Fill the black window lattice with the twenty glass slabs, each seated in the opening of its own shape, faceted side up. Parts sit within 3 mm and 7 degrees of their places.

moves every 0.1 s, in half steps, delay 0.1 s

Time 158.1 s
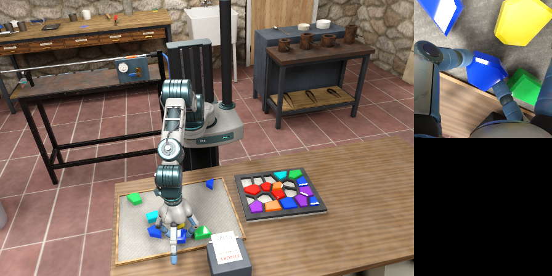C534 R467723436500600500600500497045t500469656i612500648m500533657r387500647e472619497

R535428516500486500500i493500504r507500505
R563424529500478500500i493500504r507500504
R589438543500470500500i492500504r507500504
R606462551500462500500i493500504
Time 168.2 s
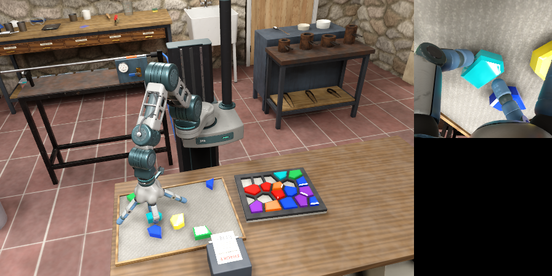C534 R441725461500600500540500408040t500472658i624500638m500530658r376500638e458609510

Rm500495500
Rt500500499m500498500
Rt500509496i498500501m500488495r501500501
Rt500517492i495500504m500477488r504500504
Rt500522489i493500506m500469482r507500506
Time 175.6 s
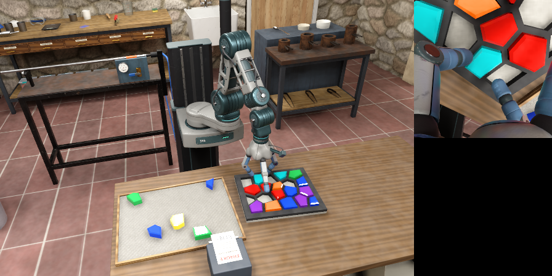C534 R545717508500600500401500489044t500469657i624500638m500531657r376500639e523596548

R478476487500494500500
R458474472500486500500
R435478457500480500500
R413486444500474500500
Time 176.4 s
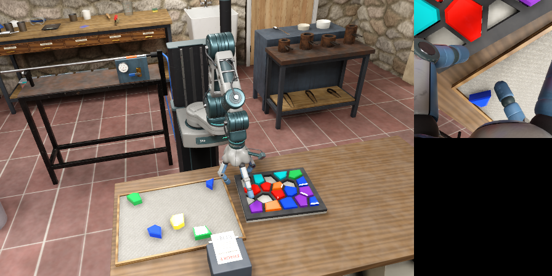C534 R518711491500600500408500461055t500463657i624500638m500537657r376500638e509595542

R394500432500468500500
R394500432500468500500
R394500432498468500500
R394500432499468502500
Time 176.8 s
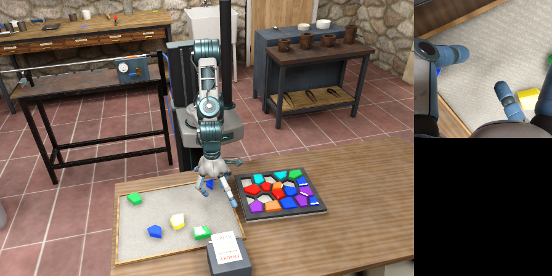C534 R496711476501600501420501440055t500463657i624500638m500537657r376500638e497597531

R394500432499468502500
R394500432498468500500
R394500432500468500500
R394500432500468500500
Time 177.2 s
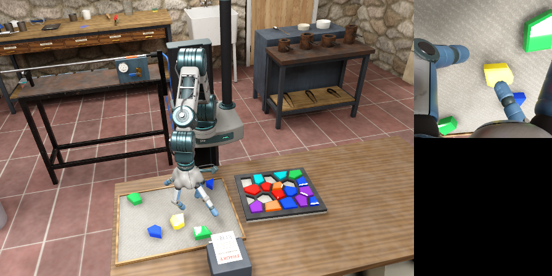C534 R477711464500600500434500425055t500463657i624500638m500537657r376500638e484601519

R399504435498470500500
R409512443498474500500
R424520451498476500500
R441526461498482500500
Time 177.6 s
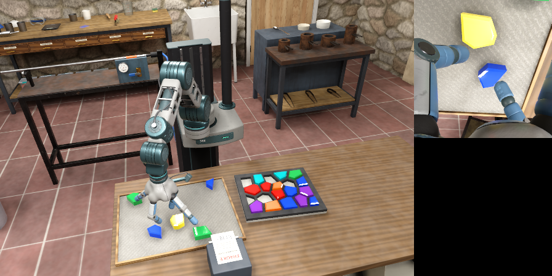C534 R455712450500600501452501412055t500463657i624500638m500537657r376500638e471608509

R458530472498488500500
R478528485498492500500
R492522494
R498510499
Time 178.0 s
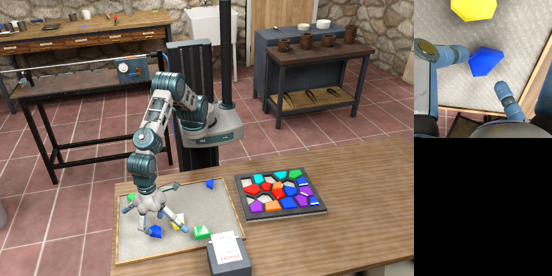C534 R446718444500600501462501407055t500463657i624500638m500537657r376500638e464615502

hold
R500500500
hold
Rt500501500m500499500
R500508500t500505500m500496500
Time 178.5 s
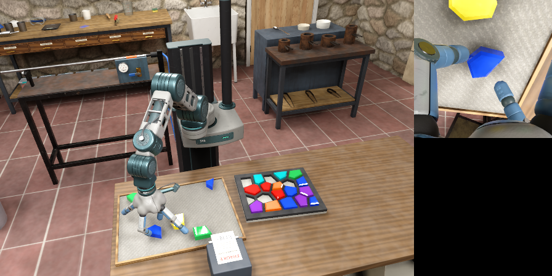C534 R445719444500600500462500408055t500463657i624500638m500537657r376500638e464615502

R500524500500498500500
R500530500t500505500m500496500
R500528500t500505500m500496500
R500516500t500505500m500496500
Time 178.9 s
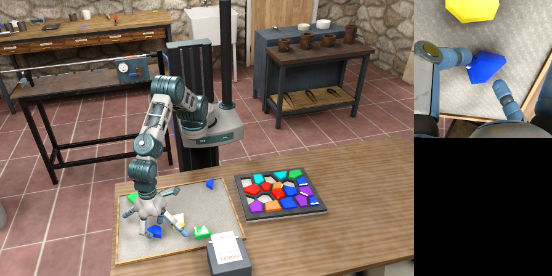C534 R445724444500600500463500407046t500468657i624500638m500533657r376500638e463617500

Rt500505500m500496500
Rt500505500m500496500
Rt500505500m500496500
R500500500t500499500m500496500
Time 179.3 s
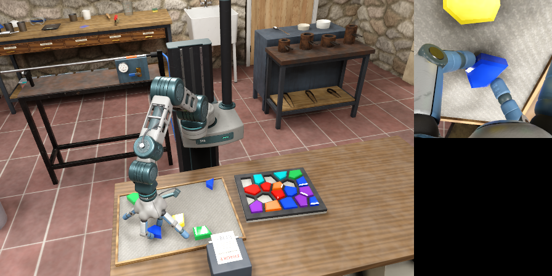C534 R445725444500600500463500407035t500474658i624500638m500528657r376500638e463618499

Rt500504498i499500501m500493497
Rt500512494i497500503m500482491r503500503
Rt500520490i493500506m500472485r506500505
Rt500521489i493500506m500471484r507500506
R500496500t500520490i493500506r507500505
R500484500t500519491i493500505r507500505
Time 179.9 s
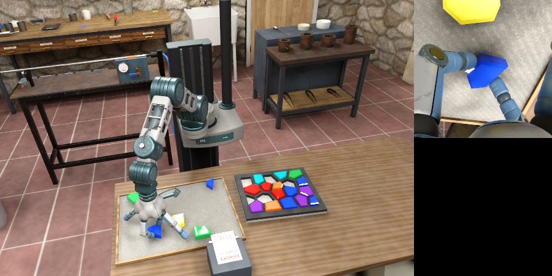C534 R445726444500600500463500407031t500476656i619500643m500526657r381500643e463618499

R505470503i493500505r507500505
R521456509i493500505r507500505
R544448520i493500505r507500505
R574452533i493500505r507500504
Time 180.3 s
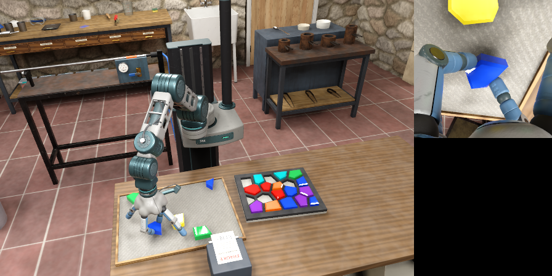C534 R447720444500600500463500407031t500476656i611500649m500526657r389500648e465615502

R600464543i496500502r507500504
R614480549502502500500i500500499
R619492552i503500498r506500503
R619498554502502500500
